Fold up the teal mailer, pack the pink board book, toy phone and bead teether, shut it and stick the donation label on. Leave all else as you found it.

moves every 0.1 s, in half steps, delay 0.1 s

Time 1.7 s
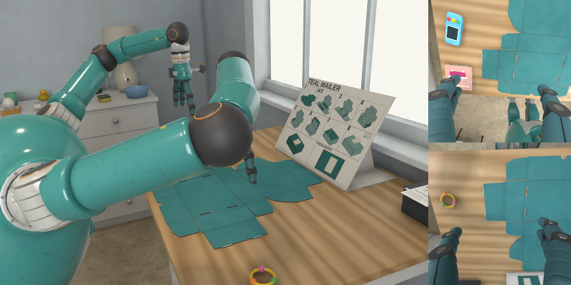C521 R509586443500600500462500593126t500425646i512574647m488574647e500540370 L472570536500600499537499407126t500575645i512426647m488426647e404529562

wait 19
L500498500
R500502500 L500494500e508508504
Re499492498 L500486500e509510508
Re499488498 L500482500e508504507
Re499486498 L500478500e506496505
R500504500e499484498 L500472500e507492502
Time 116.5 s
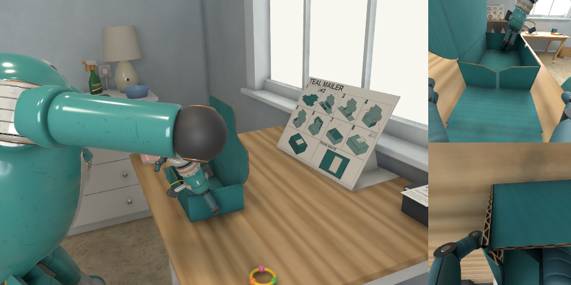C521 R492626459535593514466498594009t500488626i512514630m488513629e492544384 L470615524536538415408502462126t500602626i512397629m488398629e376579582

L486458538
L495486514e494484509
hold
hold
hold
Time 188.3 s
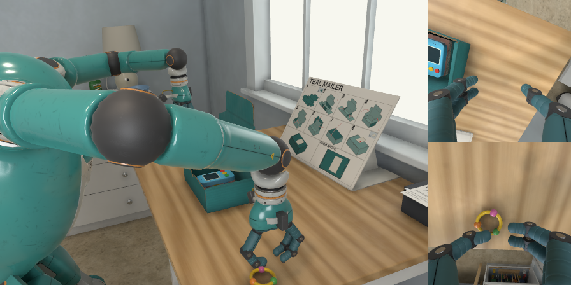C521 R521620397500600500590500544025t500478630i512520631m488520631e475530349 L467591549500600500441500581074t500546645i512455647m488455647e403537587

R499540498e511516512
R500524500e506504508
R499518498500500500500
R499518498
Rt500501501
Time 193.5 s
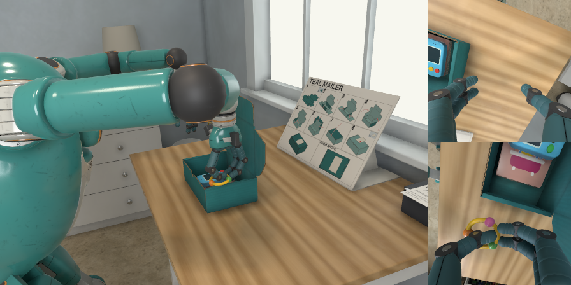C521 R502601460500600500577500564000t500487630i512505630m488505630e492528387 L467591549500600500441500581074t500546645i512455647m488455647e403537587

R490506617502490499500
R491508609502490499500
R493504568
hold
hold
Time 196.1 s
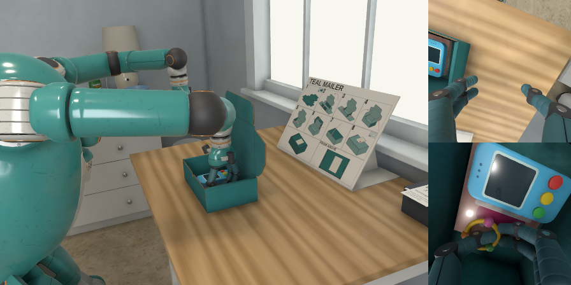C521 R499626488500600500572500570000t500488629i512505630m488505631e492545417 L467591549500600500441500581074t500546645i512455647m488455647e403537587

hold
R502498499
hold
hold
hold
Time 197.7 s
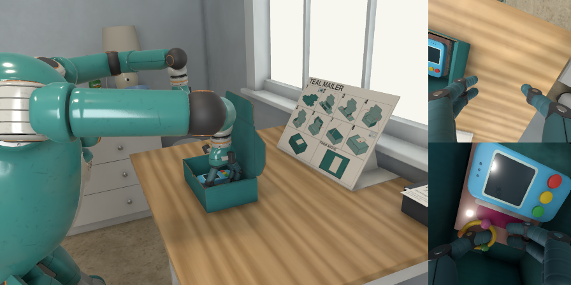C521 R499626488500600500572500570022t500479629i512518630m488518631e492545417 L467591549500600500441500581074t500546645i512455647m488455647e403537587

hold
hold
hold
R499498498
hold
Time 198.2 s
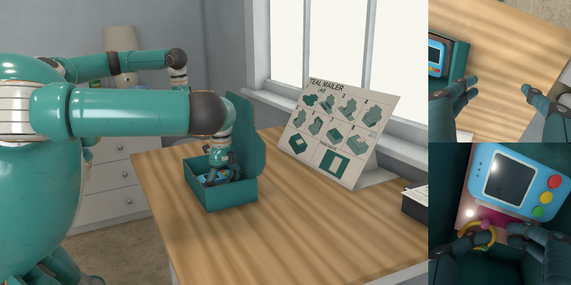C521 R499626488500600500572500570022t500479629i512518631m488518631e492545417 L467591549500600500441500581074t500546645i512455647m488455647e403537587

R500488500
R500468500t500501500
R500446500
R500428500
R500418500e502450493
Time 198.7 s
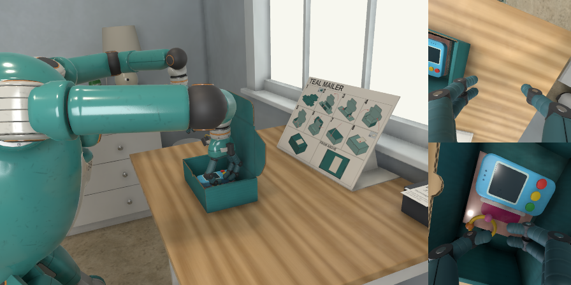C521 R499617488500600500572500570022t500480629i512518631m488518631e493541415 L467591549500600500441500581074t500546645i512455647m488455647e403537587

R500414500
R498432501
R498468501
hold
hold
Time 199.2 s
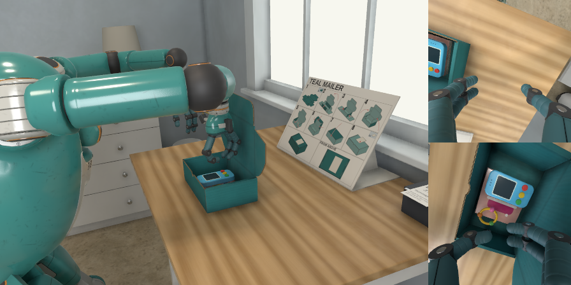C521 R499601488500600500572500570021t500480629i512518631m488518631e493531414 L467591549500600500441500581074t500546645i512455647m488455647e403537587

hold
R502484479500466500500t500497500i500503500m500503500 L513494500500524500500t500491500i500508500m500508500
R503466458500432500500 L526488501501546502500t500488500i500512500m500512500
R503458448500420500500 L532486499501554502500t500488500i500512500m500512500
R503462448498420501500e500474447 L529486498500554500500t500488500i500512500m500512500
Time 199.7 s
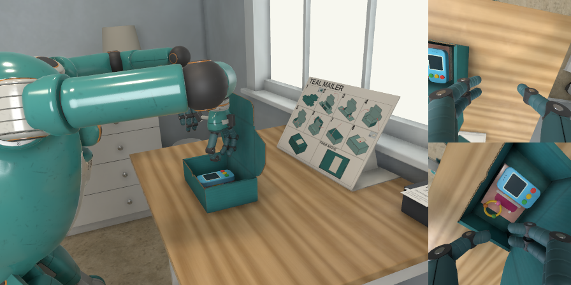C521 R500596482500600501546499589026t500477629i512521631m488521631e494529409 L471589549500600500460500592057t500537646i512463647m488463647e405537586

R505464446498420501500 L528486501500554500500t500488500i500512500m500512500
R511466442498420501500 L530486503500556500500t500498500i500502500m500502500
R518472434500420500500 L530486500500556500500t500493498i500506499m500506499e525490486
R522478429500420500500 L530486500500554500500t500498500i500502500m500502500
R524480425497420500500 L530488500500554500500t500492499i500506499m500506499
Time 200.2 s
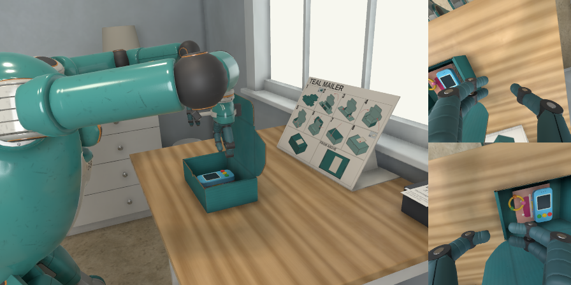C521 R503588466500600501473499596027t500477629i512521631m488521631e493524393 L479585550500600500511500599034t500525645i512474646m488474646e411536583

R525480426497420500500e485488436 L528488501500556500500t500499501i500503500m500503500
R526482428500420500500e482486439 L530486500500556500500t500497499i500503499m500503499
R528484431500418500500 L530486500502554499500t500491497i500508498m500508498
R537486452497418500500 L529486498502554499500t500498500i500501500m500501500
R544492479497420500500 L528488501501554502500t500495499i500504500m500504500
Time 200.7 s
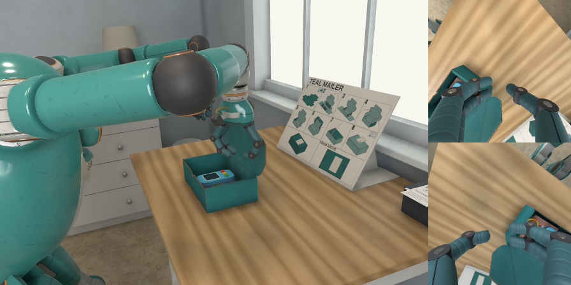C521 R510583447500600501415500552027t500477629i512521631m488521631e489522376 L487582550500600500558500581019t500517643i512481645m488481645e418535579

R555498514500420500500 L530488503500556500500t500506502i500497501m500497501
R566502538500418500500 L531486502500556500500
R569504548499418498500e521508572 L530486500500554500500i500497501m500497501
R565504546499424498500 L527488500500550500500
R540502530499452498500 L516492501502532499500
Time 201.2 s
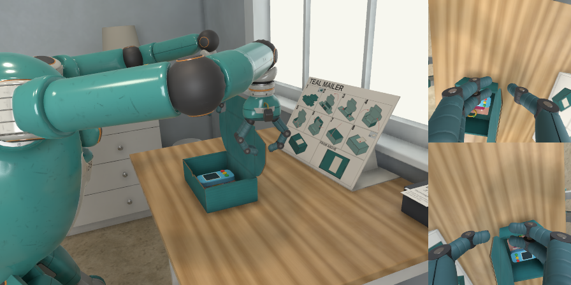C521 R526583453499600500402499480027t500477629i512521631m488521631e492525385 L495578550499600500590501543026t500522645i512479646m488479646e425533573

L507496500502512499500
hold
L499500498500500500500
R500502503t500506500i500496500m500496500 L500502497t500496500i500504500m500504500
R490508527502502499500i500495500m500495500 L508508474t500495500i500505500m500505500
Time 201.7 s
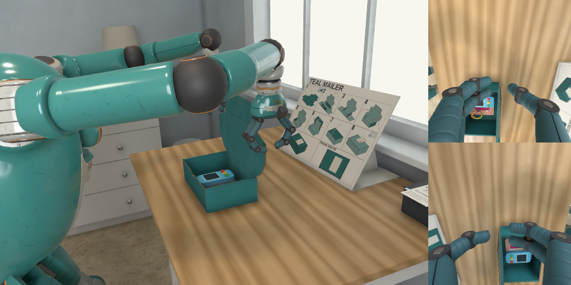C521 R530583456500600500406500467027t500477629i512521631m488521631e493525391 L496578550500600500594500533027t500522645i512479647m488479647e426533572

R480514550500506497500t500501500i500499500m500499500 L516514448500500497500i500505500m500505500e520502480
R478518554t500501499i500499499m500499499 L518518444t500496499i500503499m500503499
R484516545502502499500t500501500i500498500m500498500 L514518455t500499500i500501500m500501500
R490512527t500500499i500498500m500498500 L508514474t500494499i500504499m500505499
Rt500502499i500497499m500497499 L503504490t500501500i500499500m500499500
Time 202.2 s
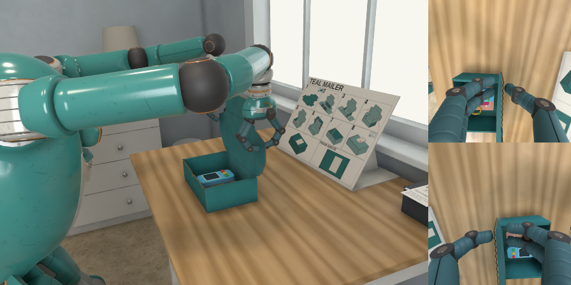C521 R525587467501600501405501469018t500482629i512517630m488517631e494527398 L500582538501600500594499533016t500517645i512484646m488484646e431534567

Rt500501501i500499500m500499500 Lt500501500i500500501m500499500
Rt500501501i500499500m500499500 Li500499501
Rt500502501i500498501m500497501 Lt500497500i500503500m500503500
Rt500504500i500496500m500495500 Lt500496501i500506500
Rt500504500i500495500m500495500 Lm500504501
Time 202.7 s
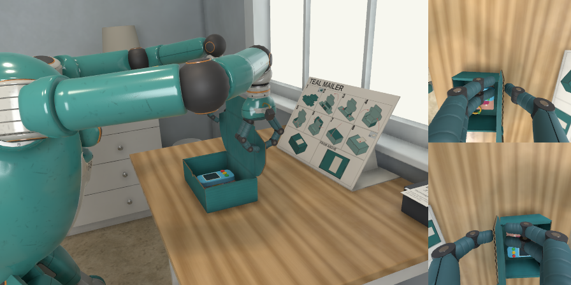C521 R525587467501600501405501469015t500483629i512515630m488515631e494528399 L500582538501600500594499533015t500516645i512485647m488484646e432534567

Rt500504500i500495500m500495500 Lt500496500i500505500m500504500
Rt500504500i500495500m500495500 Lt500494500i500506500m500505500
Ri500495500m500495500 Li500506500m500505500
Rt500504500i500495500m500495500 Lt500495500i500505500m500505500
Rt500499500i500501500m500499500 Lt500500499i500501499m500505500
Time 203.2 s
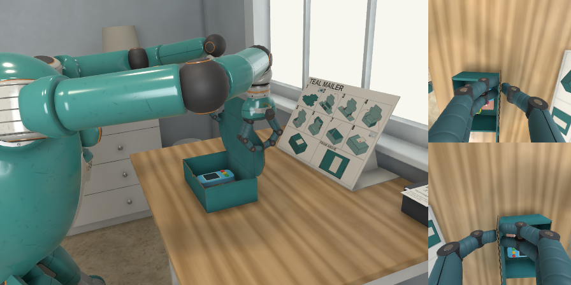C521 R525587467501600501405501469001t500489630i512508630m488508631e494528399 L500582538501600500594499533001t500510646i512492648m488491647e432534567

Rt500502498i500499499m500497498 Lt500494497i500506497m500503498
Rt500506495i500496497m500495496 Lt500488494i500510495m500506496
Rt500508494i500494496m500493495 Lt500483492i500513494m500509495
Rt500507496m500494496
R500498500500502500500t500507496i500495497m500493496 L500500500500498500500
Ri500495498
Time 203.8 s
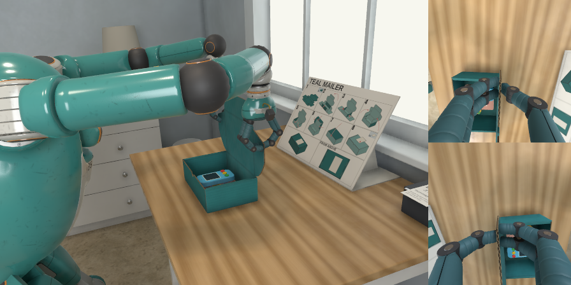C521 R525587467501600501405501469000t500490628i512506629m488506630e494528399 L500582538501600500594499533000t500508645i512493647m488493646e432534567

R500498500500502500500t500507496
R499498498500504500500 L497500500500496500500
R497500500500508500500 L496500498500492500500
R493500498500518497500 L490500497500482497500
R485500496502528496500 L486500495499470496500
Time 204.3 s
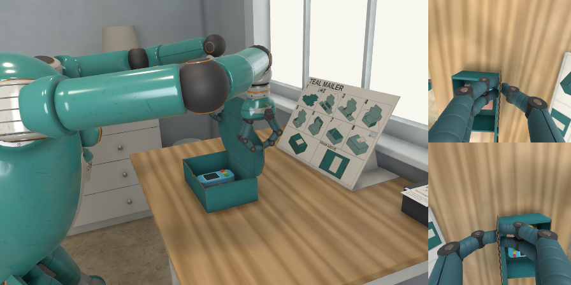C521 R525587467501600501404501473000t500491628i512506630m488507630e494528399 L500582538501600500593499537000t500508645i512493647m488493646e431534567

R479500496504544495500 L480500490500456493500
R475502496505556494500e497490480 L476502485500444493500
R473502500506560495500 L477502482500440493500
R472502503508562497500 L479502478497438492500i500510495m500511495
R472504506508562497500 L479504476497436492500
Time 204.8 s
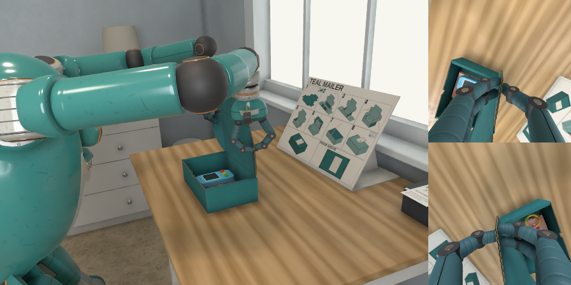C521 R520587466507600502401506514000t500490629i512505630m488507631e493526394 L495582535506600502569494572000t500508645i512495646m488492646e427536571

R472504509509564496500 L482504473496434491500e495500506
R472504513509566496500 L486504471496434491500
R474506515510566497500e501496504 L488504471493434490500
R479504518509566498500 L494504472492434493500
R483504518510566500500 L498504471492434493500
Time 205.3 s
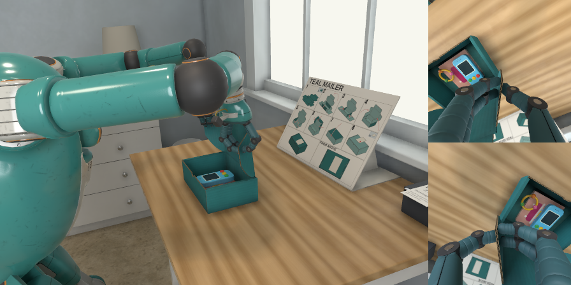C521 R512588469512599505426506567000t500490629i512505629m488507631e493526392 L490583529512599504515494599000t500508645i512494646m488492646e425537573

R487504520510562503500 L504502472492436496500
R492502519510560503500 L506502475490438497500
R496502518507556502500 L510502480492444496500
R496504515507548500500 L507502482494452495500
R489510508509532488500 L495508484499468486500
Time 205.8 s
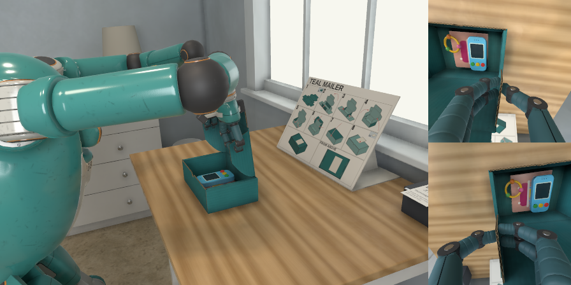C521 R509588474514599505474499597000t500490629i512505629m488507631e494527396 L491583523513599505459501591000t500508645i512494646m488492646e429539570

R480518497512516476500e497496480 L481518484505484474500
R474524489512506466500 L470526487511496464500
R472530486511498462500 L466530488514504462500
R472538486512492456500m500491495 L463540490519508458500
R474544485511490452500 L464544492522512456500
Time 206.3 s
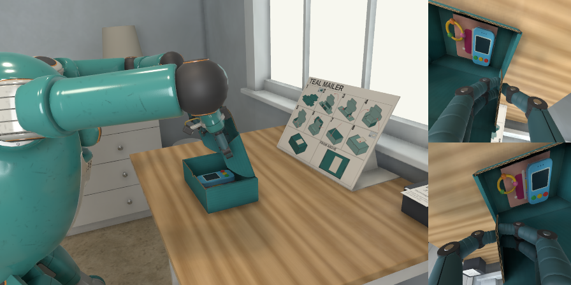C521 R503592473536592512487492599000t500490628i512505629m488507630e493528393 L486587519536593513447509584000t500508645i512494646m488492646e424543574

R475546484507488450500 L465548494526514455500
R478548484506486448500 L468550494526514455500
R483548488506488448500 L474550495525512456500e488554494
R487544492507492452500 L479548496523508460500
R491536494504496462500 L486538498520506467500
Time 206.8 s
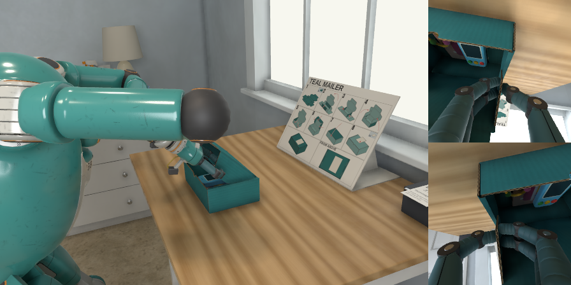C521 R498603470571565526472493596000t500490628i512505629m488507630e493541394 L478600518571566525461507592000t500508645i512494646m488492646e418555576

R494526495501496472500 L492528499516506475500
R498514497501498484500 L496516501
hold
R502502499499500498500
hold
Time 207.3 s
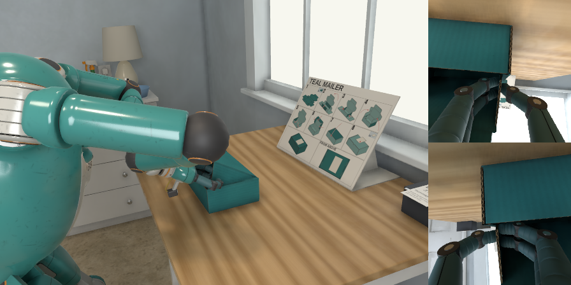C521 R497608469582548530468496595000t500490629i512505629m488506630e492551398 L476605518582549529465504594000t500508645i512494646m488492646e416563574

hold
L500500500502500499500
R503500498t500504499i500497499m500496498 Lt500493497i500506498m500506498
R506500495498498501500t500501500i500499500m500499500e502484493 L500498497502498503500t500499500i500501500m500501500
R509498496496496501500t500498500i500502500m500501500 L502496496t500502500i500499500m500499500
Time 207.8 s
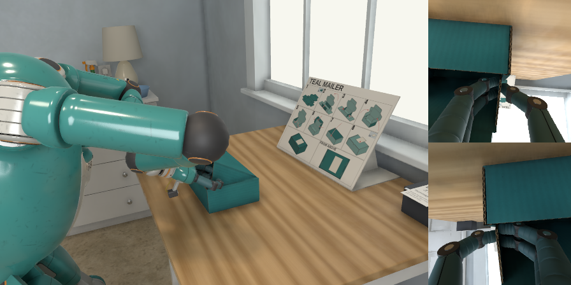C521 R497609469582548530467497594000t500490629i512505630m488507631e492551398 L476606518582549529465503594000t500508645i512493647m488492646e417564573

R506498498497498502500t500497500i500503500m500503500 Lt500503500i500498500m500497500
R502498499t500496499i500504499m500504499 L500498500500500503500t500503499i500497499m500496499
Rt500492500i500510500m500510499 L500496500t500508500i500491500m500492500
R499496498494498512500t500489501i500514501m500514500 L499494498497500512500t500512500i500487500m500489500
R493494498487498532500t500491501m500511500 L496490498490500533500
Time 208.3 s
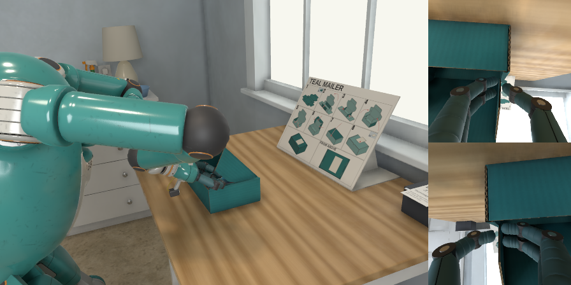C521 R498608468581551530466499594013t500483629i512513629m488514630e493548397 L476605517580552530464501593011t500515645i512487647m488485646e418563573

R486488495482498546500 L490484497485502546500
R478488491481500552500 L484482495482502553500e506442515
R469484488481500552500 L472480493481500552500e507446512
R460480483482500549500 L460476490482500549500
R457480472484500545500e494450475 L453478498485500546500
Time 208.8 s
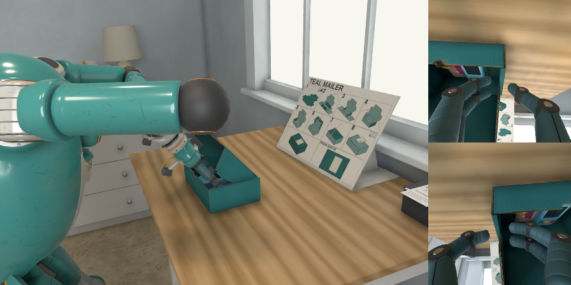C521 R493606466556581521465500594029t500476630i512522631m488523630e493535391 L472601516555581520465500594027t500523645i512478647m488478646e419551576

R466480461486500541500 L454478512486500541500
R484484449488500534500 L461482532488500534500
R504490439490500527500 L470490553489500528500
R526486431491500524500 L483492568486500525500
R540484423491500522500 L496494575481502524500
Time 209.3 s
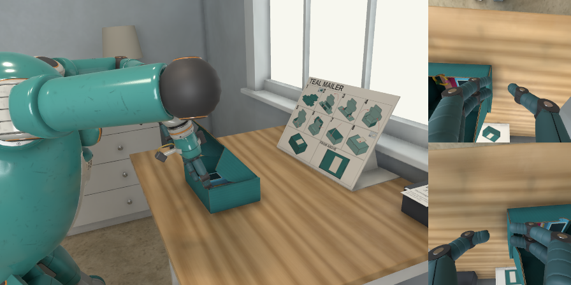C521 R487601452523597509465500594029t500476630i512522631m488523630e490524379 L459596523522597507465501594027t500523645i512478647m488478646e411542582

R549472428493500520500 L505494576477502522500
R554456439493500518500 L509496578473502520500
R559438456494500515500 L508496561478500514500
R560420470495500514500 L506498531489500506500
R547430482496500511500
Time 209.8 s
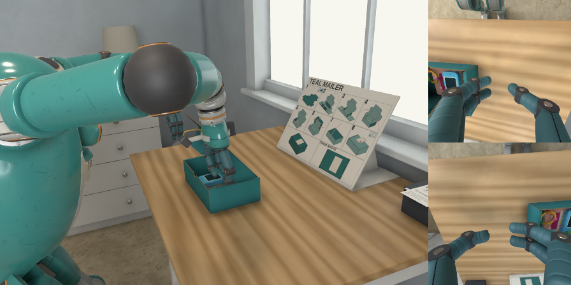C521 R501589437507600503465499594029t500476630i512522631m488523630e482518363 L460595540506599487465515592027t500523645i512478647m488478646e395537590

R522464493
hold
hold
hold
hold
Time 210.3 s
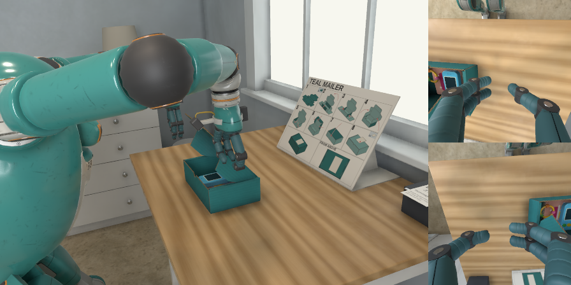C521 R505582435504600502465500594029t500476630i512522631m488523630e481515363 L460595540506599487465515593027t500523645i512478647m488478646e395537590

R501502502 L499502498501500502500
Re501494504
R500502500
hold
hold
hold
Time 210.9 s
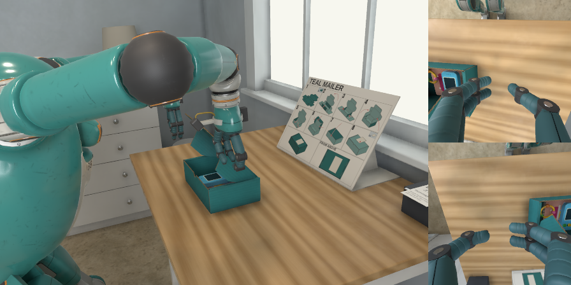C521 R505583435504600502465500594029t500476630i512522631m488523630e481514363 L460595540505599487465514593027t500523645i512478647m488478646e395537590

Rt500498502i500502502m500502502
Rt500489511i500513511m500512511
Rt500470517i500532517m500531517
Rt500459514i500539514m500539514
Rt500463505i500533505m500533506
Rt500477499
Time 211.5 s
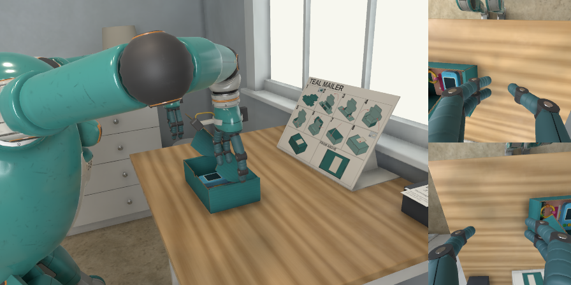C521 R505583435504600502465500594086t500448647i512551648m488551647e481514363 L460595540505599487465514593027t500523645i512478647m488478646e395537590

Ri500512498m500511498
hold
Rm500504499
R508484504t500508500i500491500m500492500 L524504512490500497500
R518452511500498500500t500512500i500488500m500488500 L568512534473500490500
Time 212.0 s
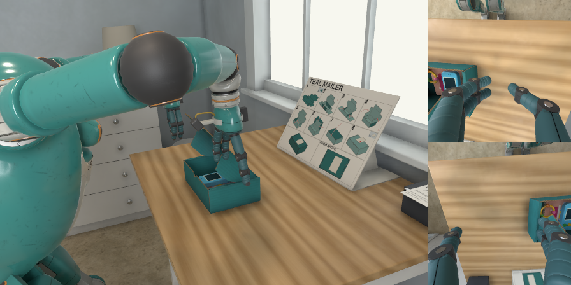C521 R505582435504600502465500594126t500426646i512573647m488573647e481514363 L461595540505599486465515593027t500523645i512478647m488478646e395537590

R523430518i500489500m500489500 L601516552461498484500
R524428522498498501500t500508499i500490499m500490499 L612518556458498484500
R517440530498498501500t500506500i500489500m500489500 L609520546460498483500
R507454540t500506500i500489500m500489500 L607524530460498483500
R492470553t500506500i500495500m500495500e515480546 L603530508461498484500
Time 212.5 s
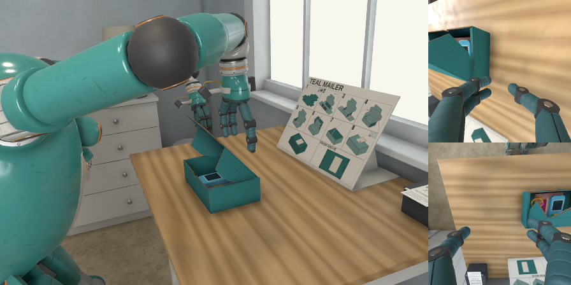C521 R510567440503600501464500593098t500440646i512556647m488556647e483510369 L485599551516588456468547582027t500523645i512478647m488478646e401548587

R480484567t500507500i500496500m500496500 L596536481464500485500e575550444
R473496575t500504500i500499500m500500499 L582538459470500487500e568542441
R470498577t500505500i500492500m500492500 L568534444479500488500e555534444
R469506576t500500499i500498500m500499500 L547542430485498494500e540536453
R467502577t500502500i500498500m500497500 L534534425491498494500e524528465
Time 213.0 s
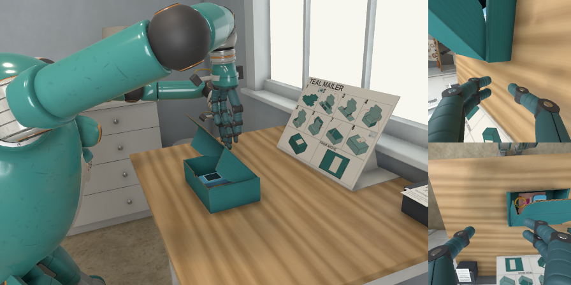C521 R504563460503600501464500593081t500449646i512546647m488546647e487506384 L510609543526567431475574563027t500523645i512478647m488478646e420561572

R465506576t500502500i500502500m500502500 L523532423e514526472
R466508575 L513532428499500498500e509526478
R466508575 L507526432499500498500
R466508575 L497520440
R473506558 L493514458
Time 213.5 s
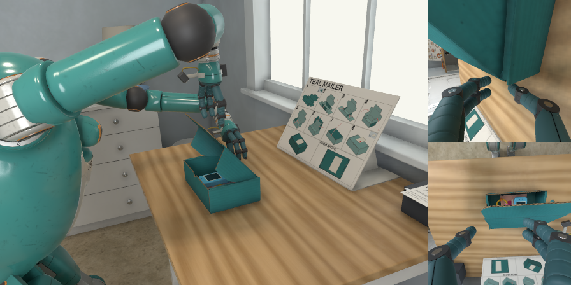C521 R496565478503600501464500593080t500451646i512547647m488547647e489506403 L514616525528564429477576560027t500523645i512478647m488478646e424567565

R486502528
hold
L500500500
hold
hold
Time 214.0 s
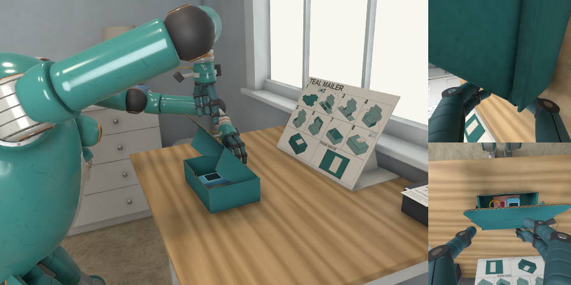C521 R492565486503600501464500593080t500451646i512547647m488548647e489506411 L514618520528564429476576560027t500523645i512478647m488478646e423569565

hold
hold
L501500502
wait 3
R464528509500500497500
R430556517504500495500
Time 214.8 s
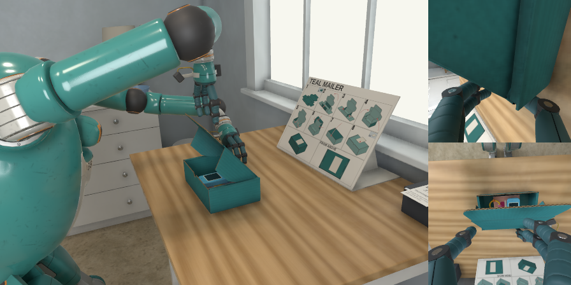C521 R492565486503600501464500593080t500451646i512547647m488548647e489506410 L514618520528564429476577560027t500523645i512478647m488478646e423569564

R421572511502500493500
R426574501502500493500
R436576491504500495500i500501500
R445578484502500496500e506526508
R457582482501498494500e505528514
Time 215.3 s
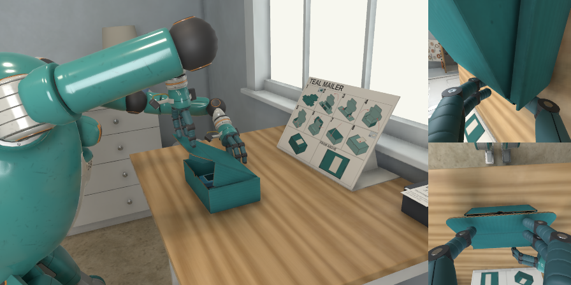C521 R474583487509600504464500593079t500451646i512547647m488548647e490512414 L514618520528564429476577560027t500523645i512478647m488478646e423569564

R468584487502498493500i500501500e505536516
R476590491502500493500
R482590493504500492500
R492576496
R504552502500500497500
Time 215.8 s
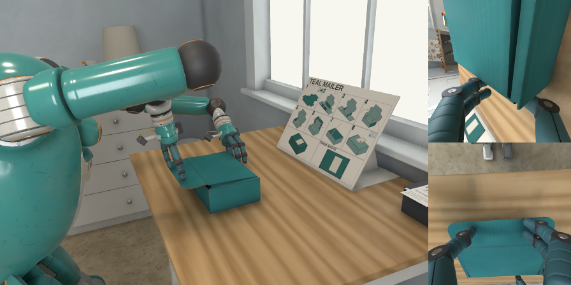C521 R465606484515599506464500593080t500451646i512548646m488548647e492523419 L514618520528564429476577560027t500523645i512478647m488478646e423569564

R516542505
R518544504i500499500
R504546499m500502501 L502500499
R487546492
R481538492e496520515
